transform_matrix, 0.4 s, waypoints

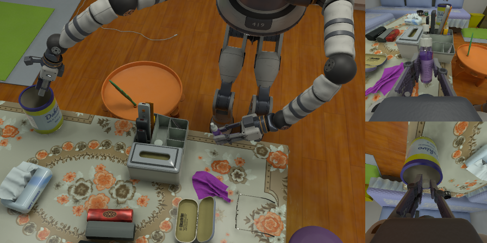R 379 -746 641, 15 -45 -88, 95 32 0, 17. L 401 -76 558, 20 -91 -36, -98 -21 0, 28. Camera 1193 -57 1654, -60 -12 -79, -19 98 0
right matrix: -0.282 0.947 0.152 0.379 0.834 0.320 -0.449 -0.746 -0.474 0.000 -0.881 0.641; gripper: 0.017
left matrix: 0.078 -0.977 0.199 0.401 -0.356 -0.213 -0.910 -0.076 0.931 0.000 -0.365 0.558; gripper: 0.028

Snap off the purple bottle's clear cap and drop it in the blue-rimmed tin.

right matrix: -0.293 0.938 0.183 0.377 0.795 0.346 -0.498 -0.776 -0.531 0.000 -0.847 0.623; gripper: 0.000
left matrix: 0.077 -0.977 0.198 0.400 -0.354 -0.213 -0.911 -0.077 0.932 0.000 -0.363 0.558; gripper: 0.000
